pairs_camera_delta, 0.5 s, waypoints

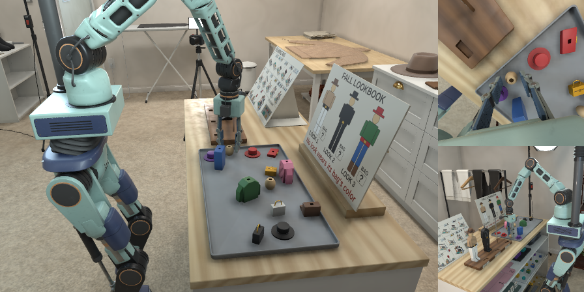R 37 -4 1212, 1 89 45, 94 14 -31, 47. Base. Camera 586, -2 -89 -45

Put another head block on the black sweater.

position x=+1 y=+8 z=+4 rotation rx=+0.3 ry=-0.3 rz=-0.5 grip=-25 | base forward=+0 left=+0 turn_left=+0.0
